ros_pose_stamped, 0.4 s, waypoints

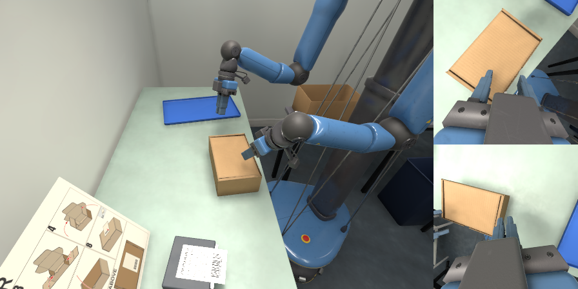R 498 -169 174, 23 28 -93, 29 -94 -21, 8. L 451 51 138, 19 -54 -82, -94 -34 0, 54. Base. Camera 732 532 635, -23 -72 -65, -96 28 2
right_pose: {position: {x: 0.4979, y: -0.1694, z: 0.1740}, orientation: {x: -0.975, y: -0.129, z: -0.134, w: 0.125}}
right_gripper: {position: 0.0078}
left_pose: {position: {x: 0.4513, y: 0.0511, z: 0.1378}, orientation: {x: 0.779, y: -0.549, z: 0.246, w: 0.176}}
left_gripper: {position: 0.0543}
base: {forward: 0.0000, left: 0.0000, turn_left: 0.000}

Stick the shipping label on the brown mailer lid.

right_pose: {position: {x: 0.5035, y: -0.1819, z: 0.1883}, orientation: {x: -0.984, y: 0.073, z: -0.112, w: 0.116}}
right_gripper: {position: 0.0000}
left_pose: {position: {x: 0.4906, y: 0.1222, z: 0.1318}, orientation: {x: 0.870, y: -0.284, z: 0.275, w: 0.293}}
left_gripper: {position: 0.0462}
base: {forward: 0.0000, left: 0.0001, turn_left: 0.000}
